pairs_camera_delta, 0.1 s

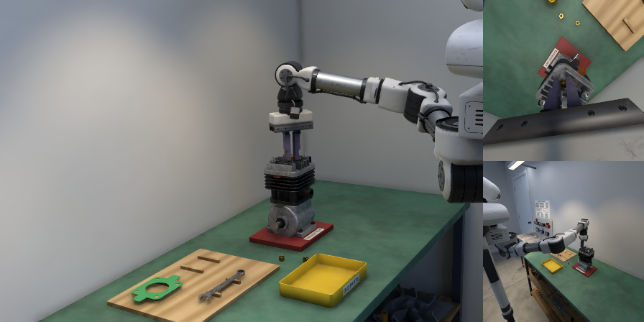R 139 -15 1759, 5 97 24, -96 12 -27, 12. Base. Camera 680, -6 -97 -25

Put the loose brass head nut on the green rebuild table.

position x=+2 y=-30 z=-10 rotation rx=+0.5 ry=+8.7 rz=+2.2 grip=-12 | base forward=+0 left=+0 turn_left=+0.0
